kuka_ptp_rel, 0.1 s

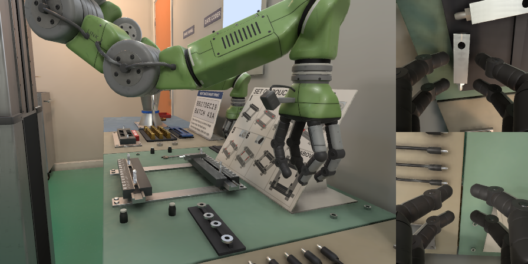R joints 32 -11 54 69 59 -147 -68, 427 -413 128, 0 0 -100, -9 100 0, 20, tips 18 -18 146, 18 18 146, -18 18 147, -18 -18 147. L joints 1 40 1 50 141 109 133, 635 226 42, 1 7 -100, -98 18 0, 29, tips 18 22 147, 18 -23 146, -18 -23 146, -18 22 146. Torso joints 775. Base. Camera 114 -759 273, 33 93 -18, 94 -33 1

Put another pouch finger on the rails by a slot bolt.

R: PTP_REL {A1 -0.02, A2 -0.06, A3 0.05, A4 0.03, A5 0.01, A6 -0.03, A7 0.04}
L: PTP_REL {A1 0.02, A2 0.44, A3 -0.65, A4 -0.86, A5 0.70, A6 -1.48, A7 0.78}
L: GRIP(18.3)
L: SET_thumb({thumb_x 0.0, thumb_y 7.5, thumb_z 2.8})
L: SET_index({index_x 0.0, index_y -10.9, index_z 3.8})
L: SET_middle({middle_x 0.0, middle_y -9.8, middle_z 3.8})
L: SET_ring({ring_x 0.0, ring_y 10.4, ring_z 3.8})
